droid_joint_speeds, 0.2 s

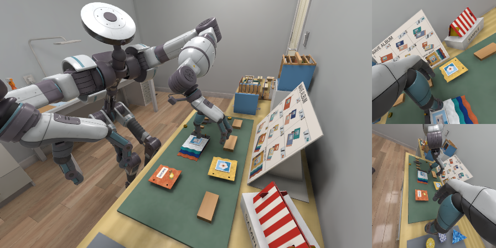R joints 130 73 -74 90 120 -86 -48, 697 -453 224, -1 -1 -100, 34 94 -1, 77, tips 21 9 153, 30 107 155, 6 107 154. L joints 148 19 -111 103 70 -78 102, 777 -64 95, -1 0 -100, -97 -26 1, 77, tips 21 -9 153, 30 -107 155, 6 -107 155. Torso joints 273. Camera 1048 -541 506, -54 65 -53, 80 60 -7

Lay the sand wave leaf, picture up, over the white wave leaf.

[0.00, 0.00, 0.00, 0.00, 0.00, 0.00, 0.00, 0.35, 0.000, 0.000, 0.000, 0.000, 0.000, 0.000, 0.000, 0.000, 0.000, -0.14, -0.30, 0.03, -0.60, 0.04, 0.04, -0.18, 0.35, 0.000, 0.000, 0.000, 0.000, 0.000, 0.000, 0.000, 0.000, 0.000, 0.000]
